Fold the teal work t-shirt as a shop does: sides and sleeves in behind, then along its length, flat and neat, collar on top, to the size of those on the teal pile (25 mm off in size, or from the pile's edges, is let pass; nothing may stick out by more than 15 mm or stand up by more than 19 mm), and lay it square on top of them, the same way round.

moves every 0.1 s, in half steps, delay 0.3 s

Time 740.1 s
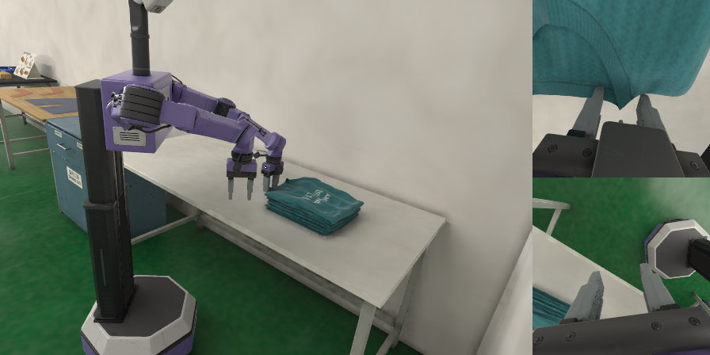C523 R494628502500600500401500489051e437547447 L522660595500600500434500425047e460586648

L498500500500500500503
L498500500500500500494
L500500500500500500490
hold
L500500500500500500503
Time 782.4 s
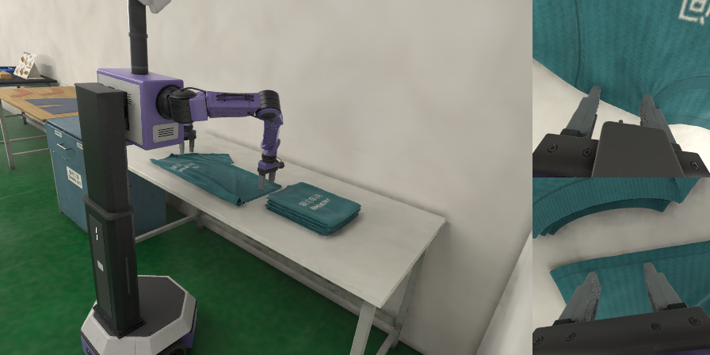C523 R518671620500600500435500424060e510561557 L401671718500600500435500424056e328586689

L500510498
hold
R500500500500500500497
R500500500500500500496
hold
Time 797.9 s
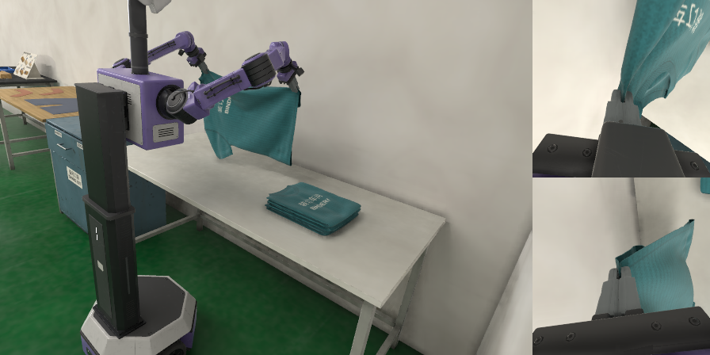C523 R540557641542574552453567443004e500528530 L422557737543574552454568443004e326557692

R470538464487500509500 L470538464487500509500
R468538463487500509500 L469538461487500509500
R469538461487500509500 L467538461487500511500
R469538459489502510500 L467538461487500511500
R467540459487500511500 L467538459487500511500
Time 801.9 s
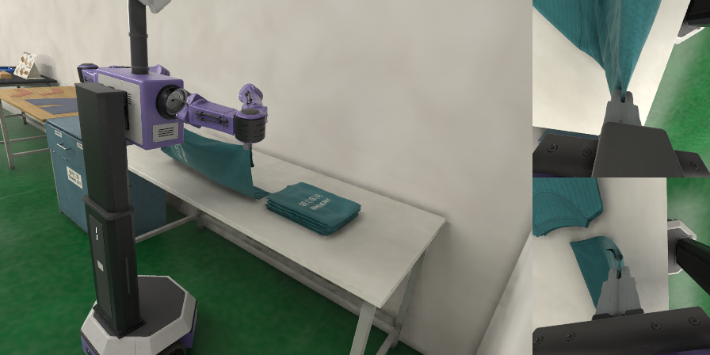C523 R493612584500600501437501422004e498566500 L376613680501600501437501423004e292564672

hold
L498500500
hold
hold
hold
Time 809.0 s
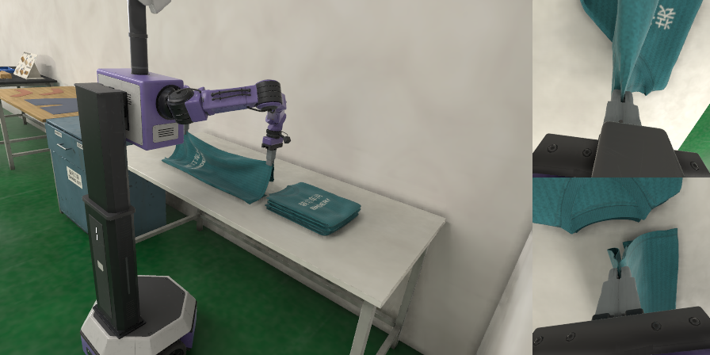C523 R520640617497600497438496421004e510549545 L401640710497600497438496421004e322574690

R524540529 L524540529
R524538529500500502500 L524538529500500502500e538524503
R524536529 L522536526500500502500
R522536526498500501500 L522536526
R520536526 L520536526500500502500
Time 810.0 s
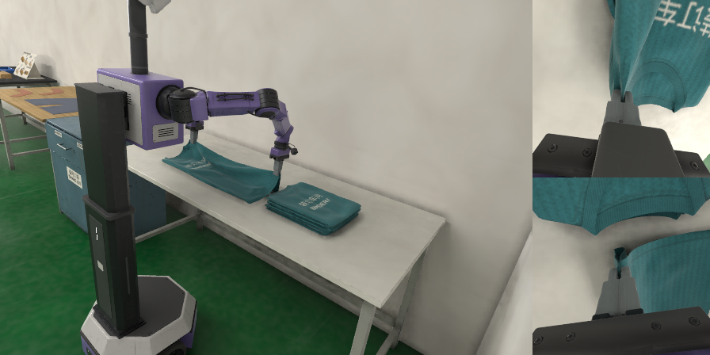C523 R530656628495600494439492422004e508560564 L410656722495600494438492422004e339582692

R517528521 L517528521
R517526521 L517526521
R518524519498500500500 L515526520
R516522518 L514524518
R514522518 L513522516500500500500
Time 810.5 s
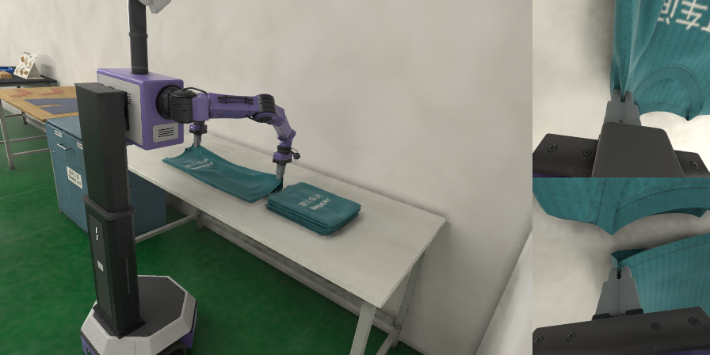C523 R534662633494600493438491422004e506567571 L414662727495600493439491422004e347585691

R512520517 L513520516
R513520516 L513518516
R513518514 L513516514
R512516511 L511514513e525514492
R508510508 L506510508
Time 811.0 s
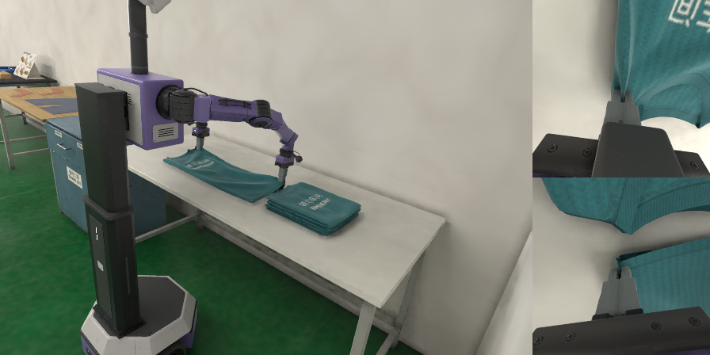C523 R537667637494600492439490422004e502574577 L417667730495600492439491422004e354587690

L503506505
hold
hold
hold
R500500500
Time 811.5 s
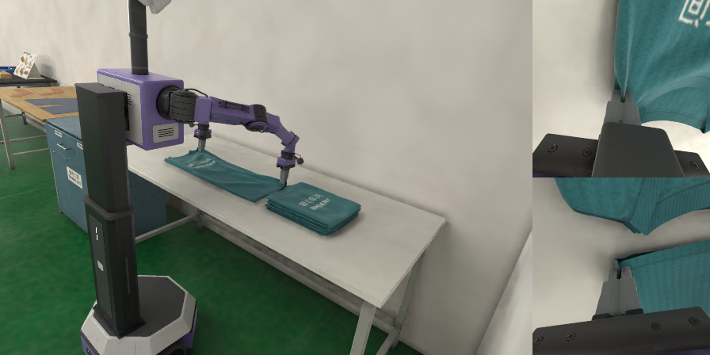C523 R538670639494600493439491422004e499578580 L419670732495600493439491422004e357589689

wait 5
R501502502 L501502502
R503504503 L505504505
R505508505 L506508508
R506508508 L508508508
R508508510 L510508511
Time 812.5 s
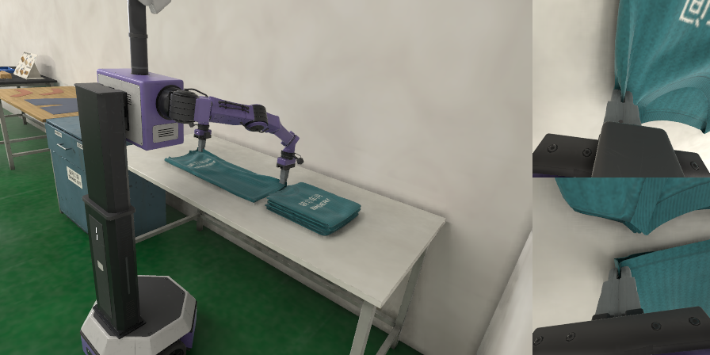C523 R539670639494600493438491422004e499578581 L419670733495600493439491422004e358589689

R508508510 L509508513
R506508510 L510508511
R506506508 L508506510
hold
hold
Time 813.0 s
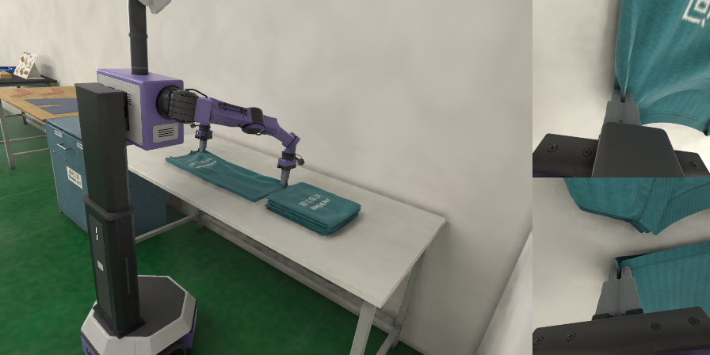C523 R540671640494600493439491422004e495583585 L420672735495600492439491422004e363590687

hold
hold
hold
R500500500500500500514 L500500500500500500514
R501498502500500500522 L502498500500500500522
R501496502 L502496500
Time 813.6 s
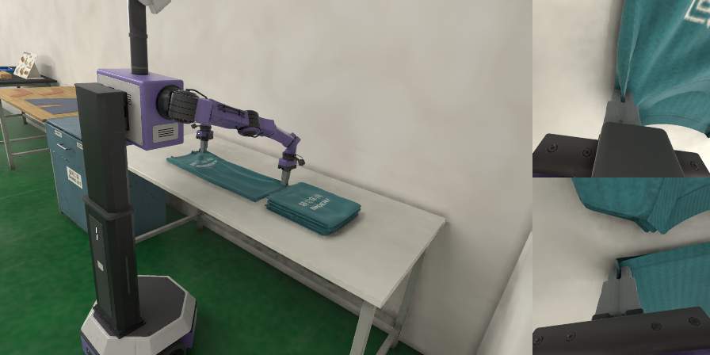C523 R540672641494600493439491422004e493585587 L421672736495600493439491422004e365590687

R501494502500500500518 L502494500500500500518
R501494502 L501494502
R501492502500500500507 L501492502500500500507
R501490502 L503488503
R504484501502500499505 L503484503502500499505
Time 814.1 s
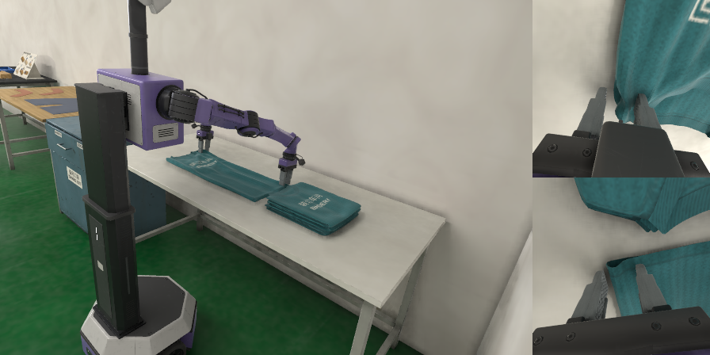C523 R541672642494600493439491422044e492586588 L421672736495600493439491422044e365590687

R503478503 L503478503
R501470502505500497500 L501472502505500497500
R501464502505500497500 L500464502505500497500
R500458500505500497500 L498458501505500495500
R495450497505500497500e538444456 L499450496505500495500e459484514
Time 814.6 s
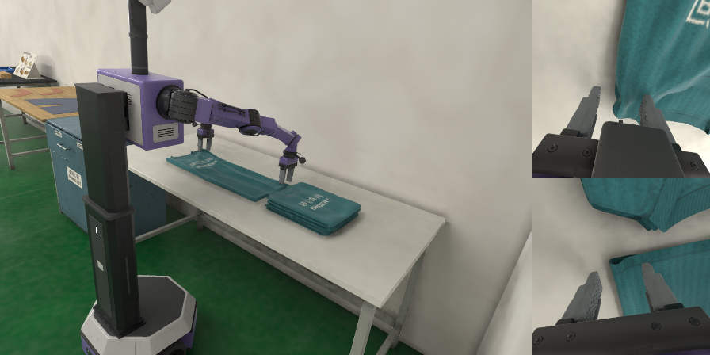C523 R541669642495600493439492422056e495581585 L422669736495600494439492422056e363588688

R489444493505500495503 L497444489505500495503
R484434490507500496500 L494436484505500495500
R481432487507500496500 L490432481505500495500
R485448488 L491448485
R489470493
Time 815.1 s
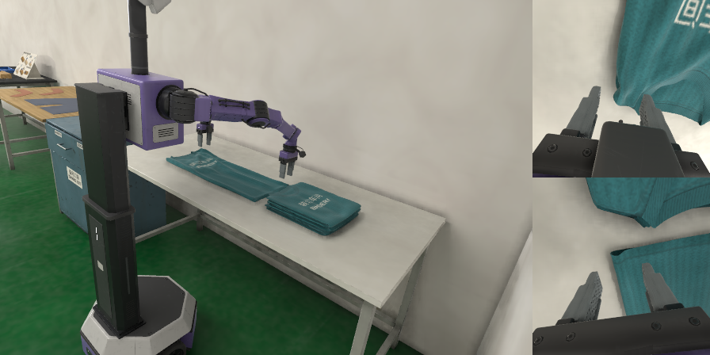C523 R541659642498600497438497421059e503569576 L422659736498600498438497421059e354584691

hold
L500500500
hold
hold
hold
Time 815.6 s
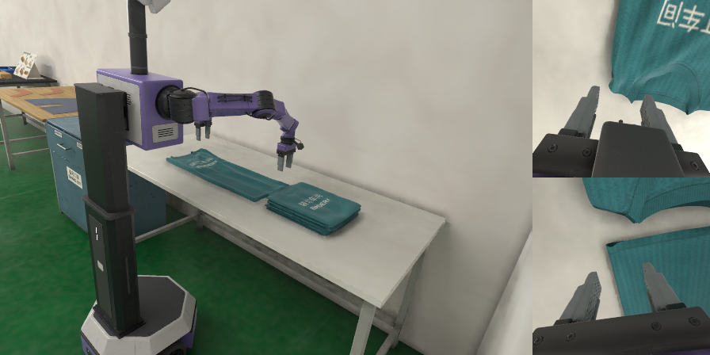C523 R538651640500600500438500421059e505562571 L421651734500600500438500421059e349581692

hold
hold
hold
R493498502500496500500 L505498487500496500500
R484496506500492500500 L509494471500492500500
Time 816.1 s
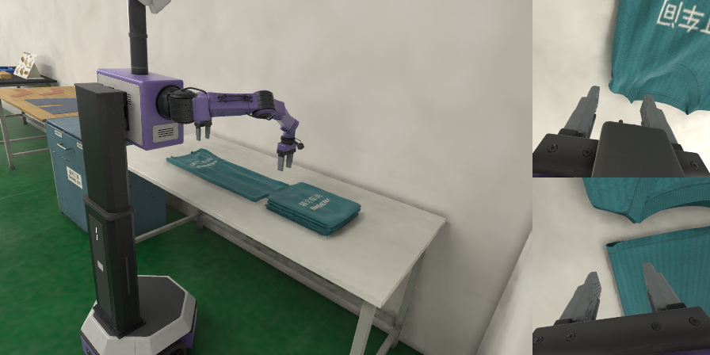C523 R538651640500600500438500421059e505562571 L421651733500600500438500421059e349581692

R473492510500486500500 L514492454500486500500e488502499
R466492514500482500500 L515490442500484500500
R459490516500480500500 L517490432500480500500
R454490519500478500500e499492498 L521490425500478500500
R450488518500476500500 L523488417500474500500
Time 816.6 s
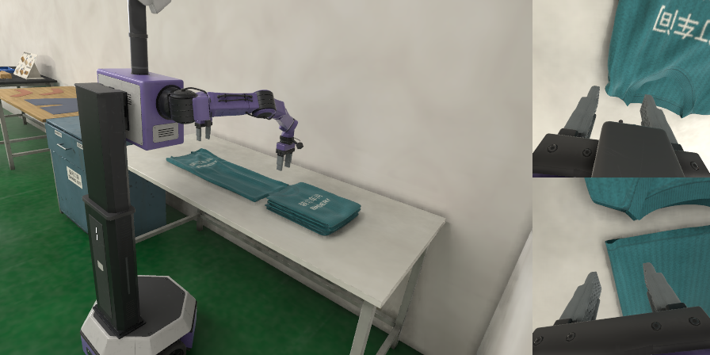C523 R536650642500600500442500418059e505561571 L422650729500600500442500418059e347581692

R448488520500474500500 L526488414500474500500
R445486521500472500500 L525486407498472501500
R440486524500470500500 L528486404498470500500e508492502
R438484526500468500500 L528486398498470500500e512496501
R436486525500468500500 L529486394500468500500e518496501
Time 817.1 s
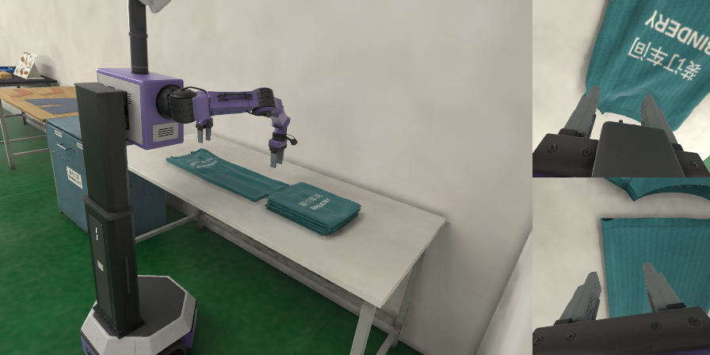C523 R526648645500600500457500410059e505559572 L427648713500600501457501410059e346578693

R436484525500468500500 L531484392500468502500e525492500
R436484525500468500500 L531484392500468502500e531490500
R436484523500468502500 L530484396498468500500e535490499
R438486524500468502500 L527486400498470500500e538490497
R441488522500470500500 L527486402498470500500e540492496
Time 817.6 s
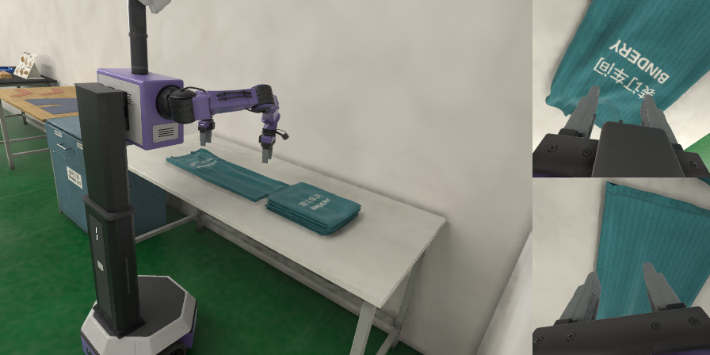C523 R513645651500600500478500402059e503556575 L433645691500600501478501402059e350577693

R443488523500472500500 L526488405500472500500
R445488521500472500500 L525488409500472500500
R450486520500474500500 L526488414500474500500
R452488517500476500500 L522488421498476500500e544492490
R457490516500480500500 L520490431498480500500
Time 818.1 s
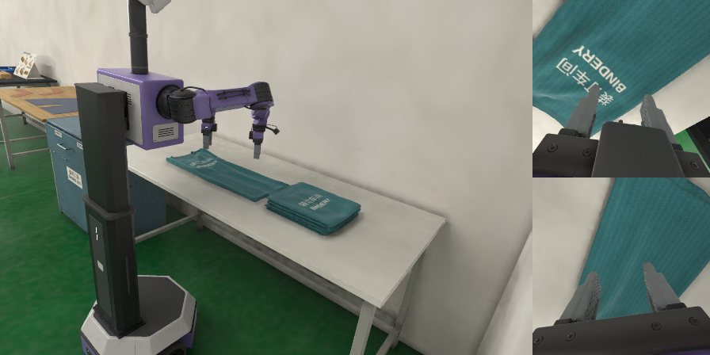C523 R501642656500600500500500400059e501555579 L438642671500600500500500400059e359575692

R464492513500482500500 L515490440500482500500
R470492513500486500500 L514492452500484500500
R482494508501490502500 L508494467
L504498483
R498500501
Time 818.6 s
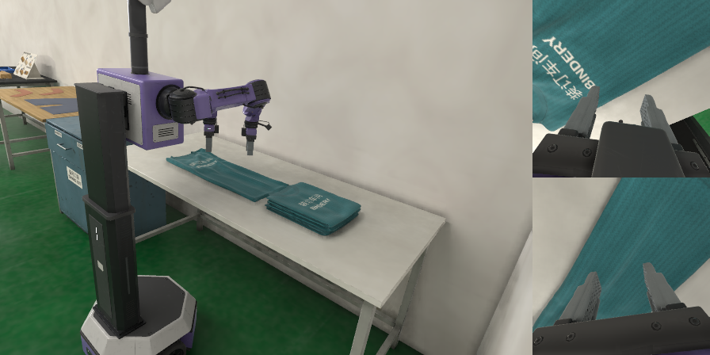C523 R492640659500600499516499401059e499554582 L442640656500600500516500401059e368572690

hold
hold
hold
B500500498
B500500494
B500500487
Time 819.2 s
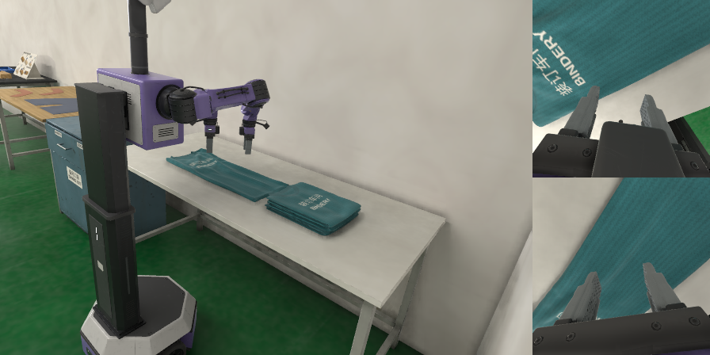C523 R490640660499600500519500402059e498554582 L443640653500600500519500402059e369572690

B500500479
L502500499 B500500472
R501500496 B500500465
B500500459
B500500453
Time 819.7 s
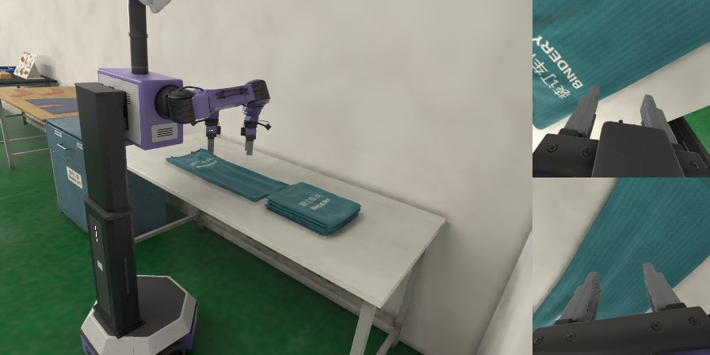C523 R494640655499600500514500401059e499554576 L447640650500600500514500401059e376572690

R500498498 B500500447
L500498498 B500500441
B500500436
R500500498 B500500432
R500500498 L500500498 B500500428
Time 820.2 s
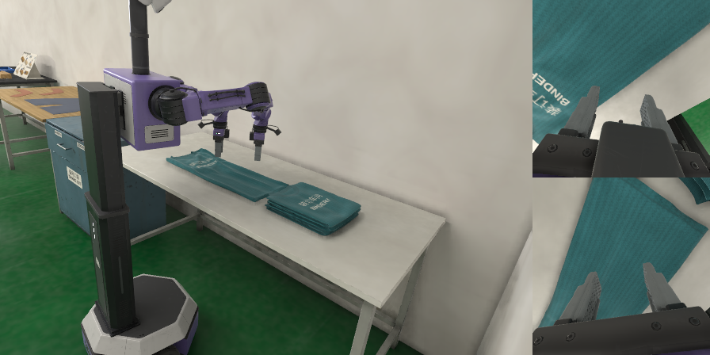C523 R507640634499600500497500400059e498553554 L460640637500600500498500400059e398572689

B500500424
B500500421
B500500418
B500500416
B500500415
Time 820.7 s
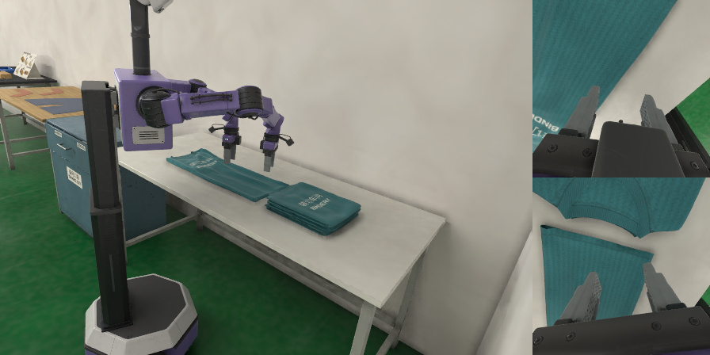C523 R520640599499600500471500404059e490553522 L475640614500600500471500404059e430572680

R499500498498500500500 B500500414
B500500414
B500500414
B500500415
B500500416
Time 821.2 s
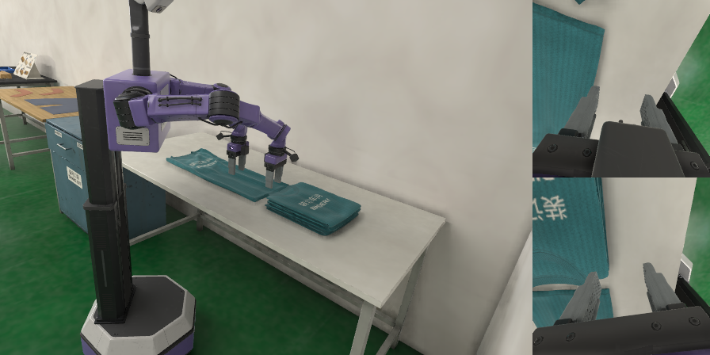C523 R522640554499600500443500418059e470553491 L485640582500600500443500418059e462572659

B500500418
R500498502 B500500421
B500500425
B500500429
B500500433
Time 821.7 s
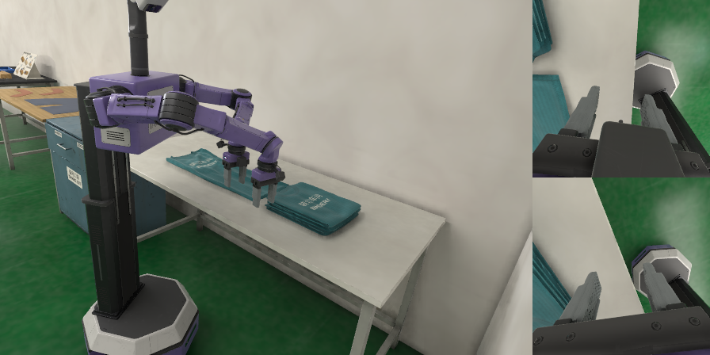C523 R511640511499600500421500439059e443553467 L484640549500600500421500439059e485572630

B500500438
B500500443
B500500448
R501500502 B500500454
B500500461
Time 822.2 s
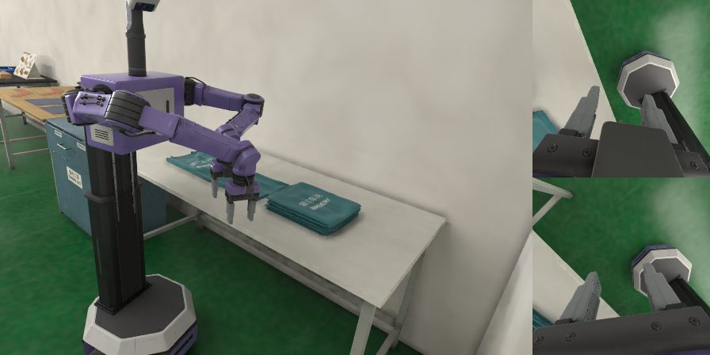C523 R493640480500600500408500461059e417553455 L476640524500600500408500461059e497572603

L501500502 B500500468
B500500475
B500500481
B500500488
R501500502 L501500502
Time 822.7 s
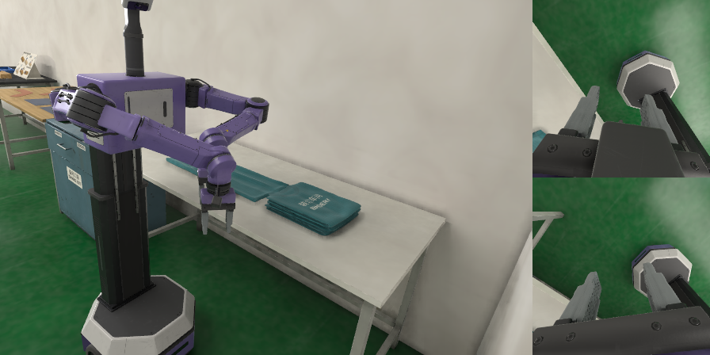C523 R478640465500600500403500475059e401553452 L468640511500600500403500475059e501572586

B505500499
B512500500
B521500500
B530500500
B539500500
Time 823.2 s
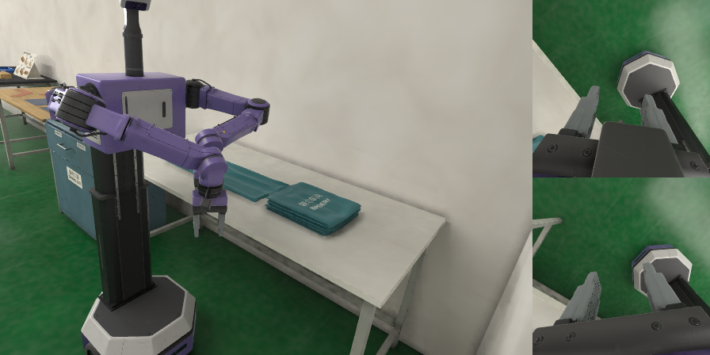C523 R476639462500600500402500478059e400553450 L467640508500600500402500478059e503572582

L503502497 B546500500
B552500500
B558500499
B563500499
B566500499
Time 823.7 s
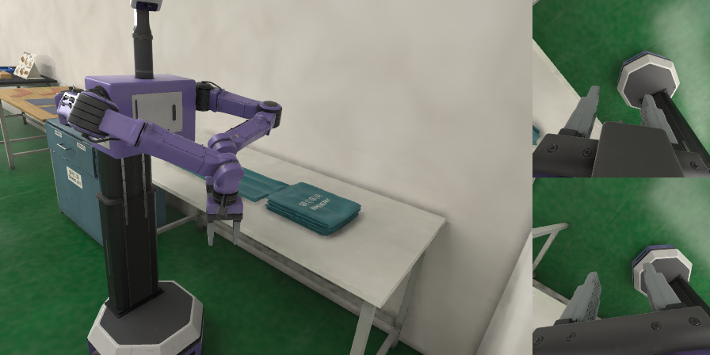C523 R491640449500600500402500478059e417553437 L482640496500600500402500478059e519572569

B569500499
B571500499
B571500499
B570500499
B568500498
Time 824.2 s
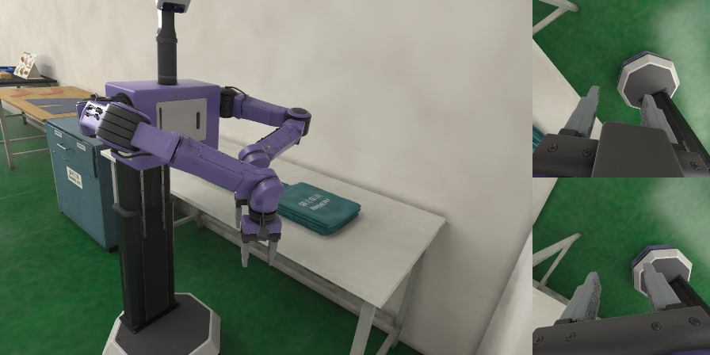C523 R518640427500600500402500478059e444553415 L510640474500600500402500478059e547572547

B565500498
B561500499
B556500499
B550500499
B542500499
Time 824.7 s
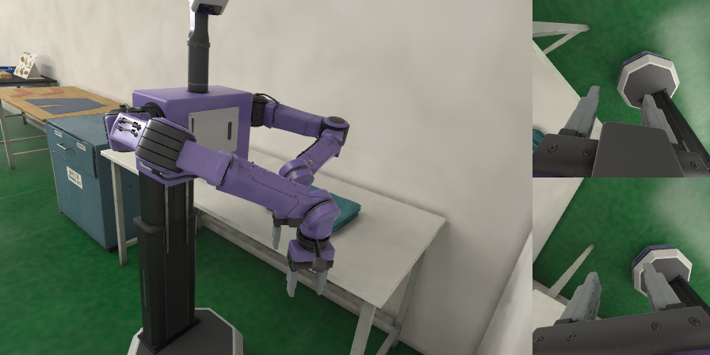C523 R546640404499600500402499479059e472553392 L538640451500600500402500479059e575572524

B534500500
B526500500
B518500500
B509500500
B502500502
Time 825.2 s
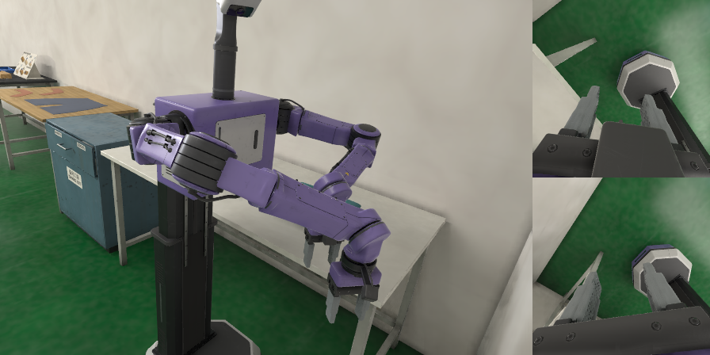C523 R564640390499600500402499479059e488553379 L556640436500600500402500479059e592572511

B500500506
B501500511
B502500516
B502500521
B502500525
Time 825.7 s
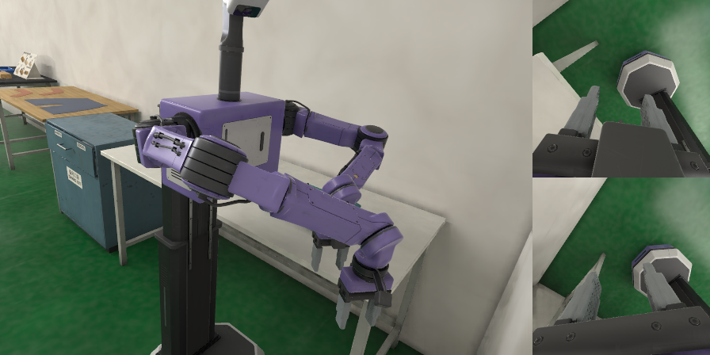C523 R567640389500600500402500478059e491553378 L559640435500600500402500478059e594572511

R501498502 B503500530
L499498504 B504500535
B504500539
B505500543
B506500548
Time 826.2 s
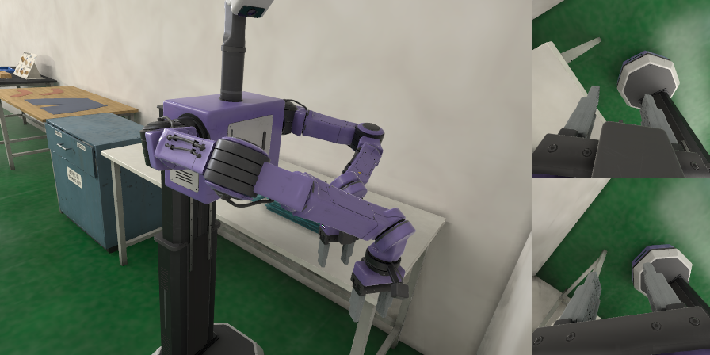C523 R578640397500600500405500469059e504553380 L565640442500600500405500469059e593572522

B506500553
B506500556
B506500560
R500500502500498500500 B507500563
B508501567
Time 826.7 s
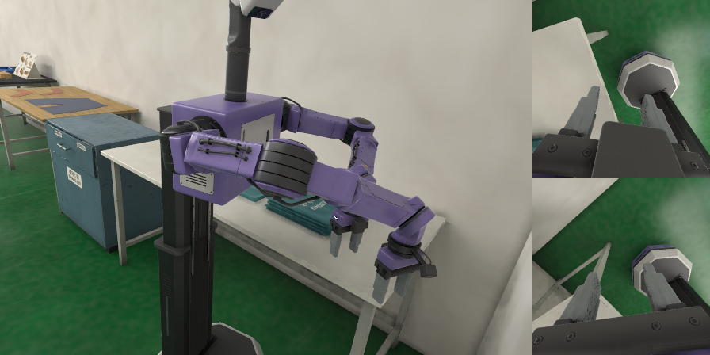C523 R596640415499600500412500453059e527553386 L575640457500600500412500453059e588572542

B508501570
R501500502 B508501573
B508501575
B509501578
B509501580
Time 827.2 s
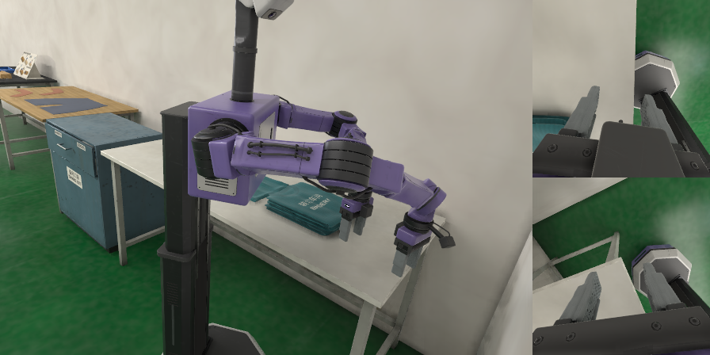C523 R615640446499600500426500433059e556554401 L585640482500600500426500433059e576572567

L500500502 B509501582
B509501584
B510501586
L498498501500498500500 B510501587
B509501587
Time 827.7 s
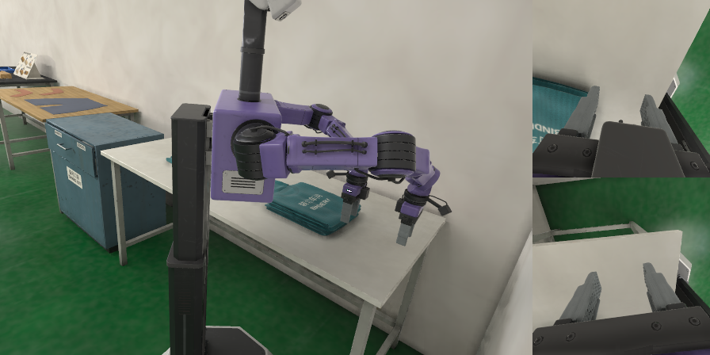C523 R628640487499600500449499414059e585554428 L588640513500600500449500414059e554572592

B509501588
B510501588
B510501589
B510501588
L500500500 B510501588
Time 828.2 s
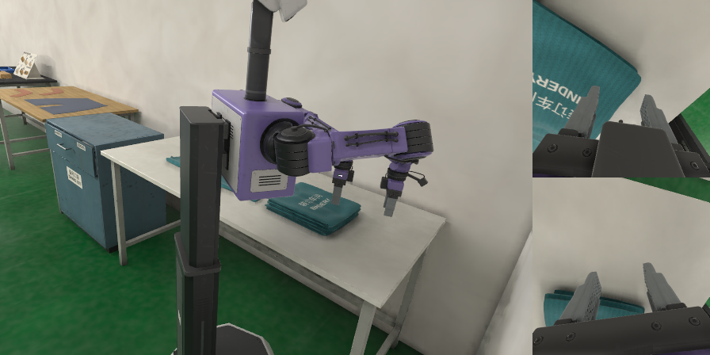C523 R626640535499600500479499402059e605554465 L581640546500600500480500402059e523572611

B510501587
B509501586
B509501585
B509501583
B509501581
